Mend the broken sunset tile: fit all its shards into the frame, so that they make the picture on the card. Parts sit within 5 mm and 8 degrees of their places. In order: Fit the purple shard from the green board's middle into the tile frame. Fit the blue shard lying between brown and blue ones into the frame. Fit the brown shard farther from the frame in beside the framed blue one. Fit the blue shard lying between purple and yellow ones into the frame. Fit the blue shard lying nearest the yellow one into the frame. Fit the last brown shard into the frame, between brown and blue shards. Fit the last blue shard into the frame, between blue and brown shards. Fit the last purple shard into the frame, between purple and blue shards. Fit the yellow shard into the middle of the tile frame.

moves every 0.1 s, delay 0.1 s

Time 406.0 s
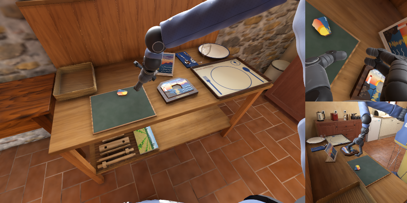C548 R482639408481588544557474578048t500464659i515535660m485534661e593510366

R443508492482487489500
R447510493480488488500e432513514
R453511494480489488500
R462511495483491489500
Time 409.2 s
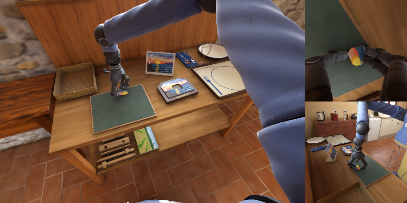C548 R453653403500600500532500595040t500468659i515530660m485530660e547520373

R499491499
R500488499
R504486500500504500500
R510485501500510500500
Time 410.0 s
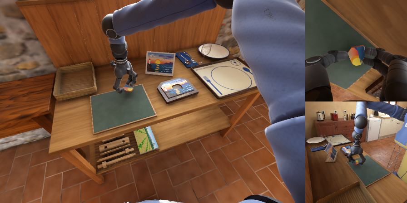C548 R467644405500600501569500573040t500468659i515530660m485530660e564518373

R551496506499545499500
R551496507500545499500e543501495
R551497507500545499500e541493492
R550497506500545500500e542501492
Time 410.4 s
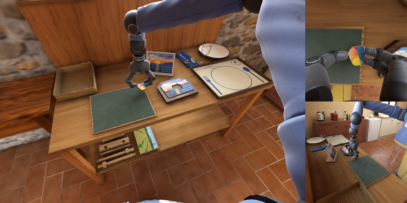C548 R490643409500600500599500512040t500468659i515530660m485530660e584519370

R550499506500545500500e544510492
R552500506499545499500e542503489
R551499507499545499500e538496487
R550499506500545499500e538502487
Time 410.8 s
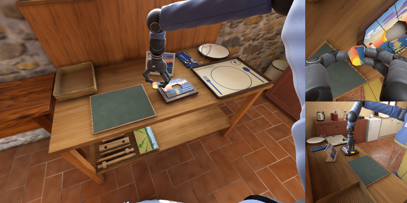C548 R512643412500600500584500446040t500468659i515530660m485530660e603520365

R550501505500545499500e540510487
R550502506500544500500e538511486
R544502506500538500500e527499487
R535503504500531499500e520496489
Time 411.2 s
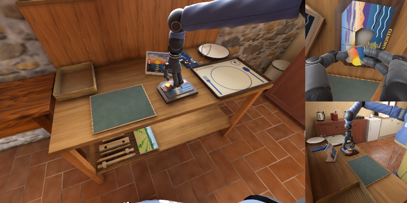C548 R534644415500600500534500406040t500468659i515530660m485530660e620521359

R523503503500522499500e513503494
R514506501500514499500
R506503500
R501500500
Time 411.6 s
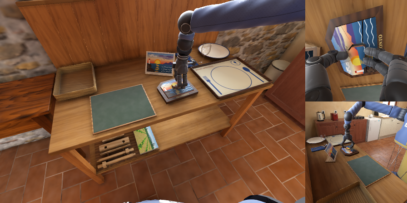C548 R541647416500600500511500401040t500468659i515530660m485530660e624522357

R499498499
hold
hold
hold
R499501499500501500500
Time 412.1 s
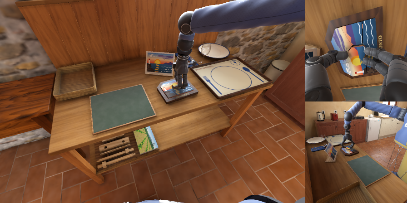C548 R542647416501600500512500401040t500468659i515530660m485530660e624522357

R498503499500502500500
R498504499
R499505498
R500505498
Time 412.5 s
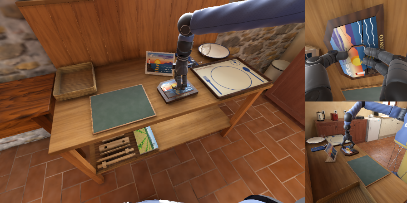C548 R541649416501600500510500400040t500468659i515530660m485530660e624524358

R500504499
R499502499
R499501499
R499500499
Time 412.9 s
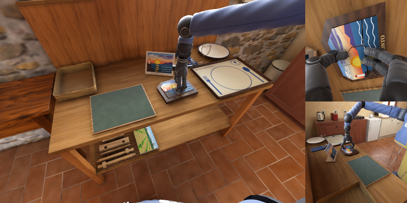C548 R541651416501600500510500400040t500468659i515530660m485530660e624525358

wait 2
Rt500504498i500497499m500497499
Rt500501500i500499500m500499500
Rt500498500i500502500m500502500
Rt500497500i500503500m500503500
hold
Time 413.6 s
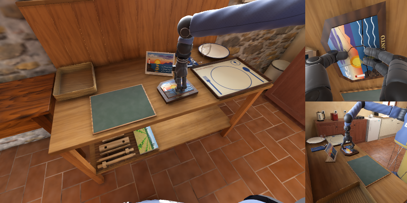C548 R541651416501600500510500400042t500466659i515531660m485531660e624525358

Rm500503500
Rt500499500i500502500
Ri500502500
Rm500502500
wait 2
R499497499m500501501
R499494499
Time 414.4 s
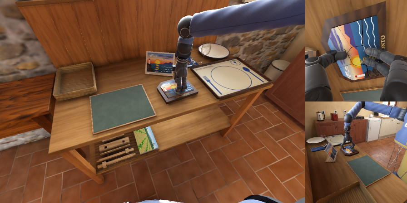C548 R541651416501600500510500400047t500465659i515534660m485534660e624525358

R499489499m500499500
R500485499t500498503i500505507m500504506
R501482498501500500500t500493512i500509517m500508516
R504479497503500500500t500481517i500520517m500520517
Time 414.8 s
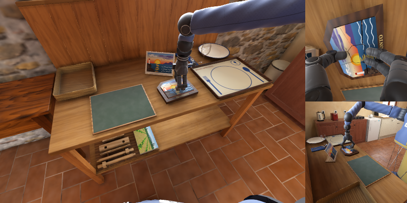C548 R541647416501600500510500400049t500464659i515535661m485535661e624523357

R509476495506500501500t500476513i500525511m500525511e518487486
R513473492508500501500t500473507i500527504m500528504
R516470489510500501500t500470502i500523501m500523501
R519469489512500501500t500469500i500525500m500525500
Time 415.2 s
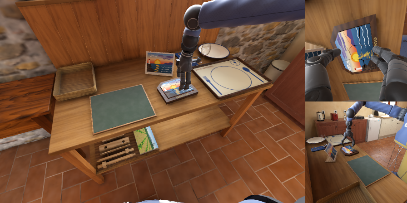C548 R546636413499599510510510401108t500436677i515566679m485566679e636516348

R521469489513500502500t500480501i500515501m500515501
R521471488512500502500t500491500i500509500m500509500
R521472488512500501500t500496500i500507499m500507499e534496467
R520474489512500501500t500496499e533497466
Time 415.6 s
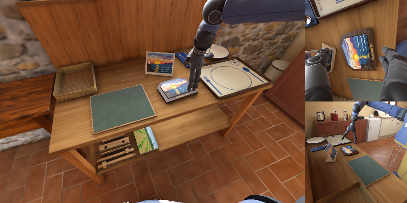C548 R555623409496596529509530405151t500411678i515585679m485585679e652513334

R520476489513500501500t500497499
R520478489513500501500
R518482490511500501500
R515488492508500501500
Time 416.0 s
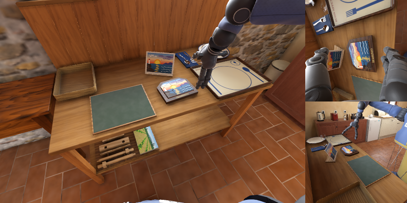C548 R564614406495589545509546412153t500408677i515590678m485590678e663514322

R509497494506500500500
R505503496504501500500
R502503498
R500500499
